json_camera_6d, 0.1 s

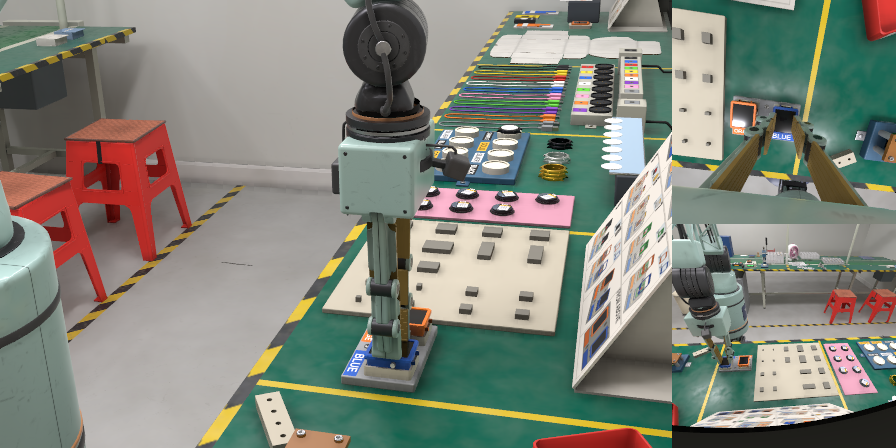R 64 123 1059, 4 93 37, -28 37 -89, 33. Camera 1371, -4 -93 -37
{"arm": {"position": [0.064, 0.123, 1.059], "rotation": [0.958, 0.074, -0.276, -0.284, 0.366, -0.886], "gripper": 0.033}}

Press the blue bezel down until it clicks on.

{"arm": {"position": [0.064, 0.116, 1.056], "rotation": [0.958, 0.074, -0.276, -0.283, 0.366, -0.887], "gripper": 0.073}}
